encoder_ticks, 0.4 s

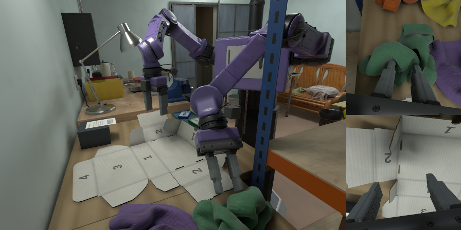R joints 132 22 35 87 -23 -76 64, 560 -184 135, 0 0 -100, 14 99 0, 80. L joints 111 -14 12 54 -47 -60 -61, 718 169 65, 49 51 -71, 72 -70 0, 30. Torso joints 728. Base. Camera 1022 287 340, -72 -61 -33, -63 78 -6
3551,2299,2441,3036,1784,1185,2772,80,3308,1884,2182,2666,1510,1360,1351,30,728,0,0,2048

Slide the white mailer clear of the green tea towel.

3552,2299,2441,3036,1783,1186,2772,80,3328,1882,2186,2686,1514,1358,1355,30,728,0,0,2048
